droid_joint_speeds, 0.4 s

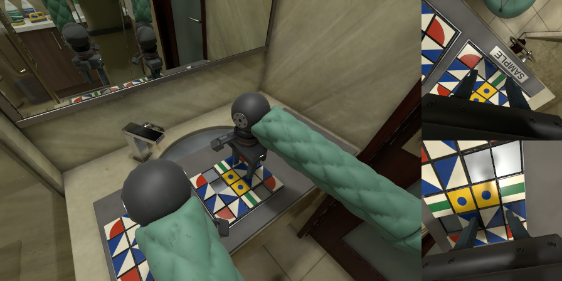R joints -1 -6 -18 104 -7 -105 105, 569 -28 40, 0 0 -100, 100 2 0, 54. L joints -13 -1 -1 122 -1 -109 32, 469 228 77, 0 0 -100, -51 86 0, 54. Torso joints 945. Camera 316 236 510, 61 -37 -70, -54 -84 -3

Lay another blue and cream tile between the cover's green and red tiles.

[0.02, -0.01, 0.04, 0.11, -0.01, -0.12, 0.06, 0.51, 0.00, 0.00, 0.00, 0.00, 0.00, 0.00, 0.00, 0.51, 0.000]
